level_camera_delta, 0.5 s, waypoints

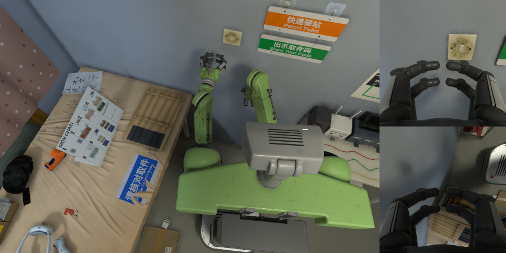R 241 1085 673, 3 96 26, -10 26 -96, 10, tips 18 -13 130, 18 13 131, -18 13 130, -18 -13 130. L 59 856 766, 25 0 97, 97 1 -25, 10, tips 18 13 130, 18 -13 130, -18 -13 130, -18 14 131. Base. Camera 1416, -6 90 43, 100 7 0

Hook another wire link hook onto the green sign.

R500500500500500500501t500500500i500501499m500500500r500500500 L500500500i500499500m500500500r500500500 B555497655
